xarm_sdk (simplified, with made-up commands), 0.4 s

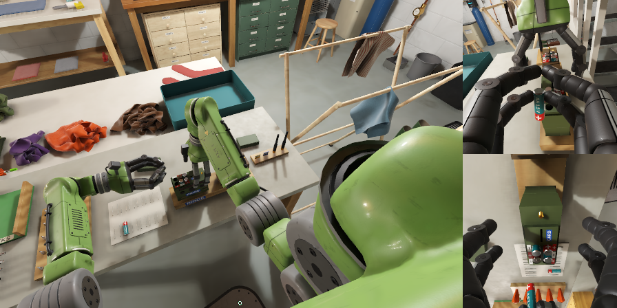R 522 -165 993, 3 21 -98, -99 17 0, 100, tips 18 -58 147, 18 58 147, -18 58 146, -18 -58 146. L 549 -64 1052, -10 -97 -20, -97 14 -19, 0, tips 18 9 145, 18 -6 144, -18 -13 146, -18 12 146. Base. Camera 99 -41 1623, 52 -34 -79, -54 -84 0
right.set_servo_cartesian([521.8, -165.2, 992.7, 179.9, 12.1, -99.8])
right.set_gripper_position(673)
right.move_thumb(18.5, -58.0, 146.9)
right.move_index(18.4, 57.8, 146.7)
right.move_middle(-18.4, 57.9, 146.5)
right.move_ring(-18.4, -57.8, 146.5)
left.set_servo_cartesian([549.3, -64.3, 1051.6, -136.9, -73.9, -139.9])
left.set_gripper_position(0)
left.move_thumb(18.4, 9.1, 144.8)
left.move_index(18.4, -5.9, 143.7)
left.move_middle(-18.4, -13.5, 146.3)
left.move_ring(-18.4, 12.3, 146.1)
base.move(0.0, 0.0, 0.0)

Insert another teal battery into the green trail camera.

right.set_servo_cartesian([521.1, -165.2, 993.1, 180.0, 12.1, -99.8])
right.move_index(18.4, 57.4, 146.3)
right.move_middle(-18.4, 58.4, 146.9)
right.move_ring(-18.4, -58.0, 146.4)
left.set_servo_cartesian([542.4, -87.7, 1038.5, -173.3, -89.3, -91.5])
left.move_thumb(18.4, 8.2, 144.4)
left.move_index(18.4, -5.1, 143.4)
left.move_middle(-18.4, -5.8, 143.5)
left.move_ring(-18.4, 5.0, 143.6)
